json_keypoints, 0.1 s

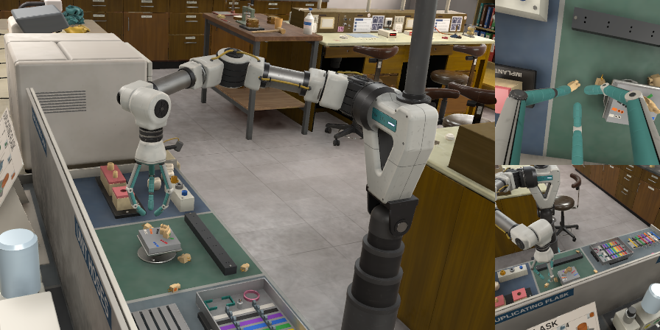R 673 -122 65, 0 1 -100, 23 97 0, 26, tips 0 -19 200, 17 10 199, -17 10 199. Base. Camera 926 1221 784, -33 -86 -39, -94 33 8
{"arm": {"points": [673.5, -123.1, 185.4, 667.8, -145.0, 65.3, 678.7, -99.9, 65.5], "thumb": [0.0, -19.5, 199.7], "index": [16.7, 10.1, 199.2], "middle": [-17.3, 9.9, 199.3]}, "base": [0.0, 0.0, 0.000]}

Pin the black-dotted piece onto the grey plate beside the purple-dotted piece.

{"arm": {"points": [674.5, -129.1, 160.6, 668.1, -151.1, 40.5, 680.3, -106.1, 40.7], "index": [16.5, 9.7, 199.6], "middle": [-17.1, 9.5, 199.4]}, "base": [0.1, 0.0, 0.000]}
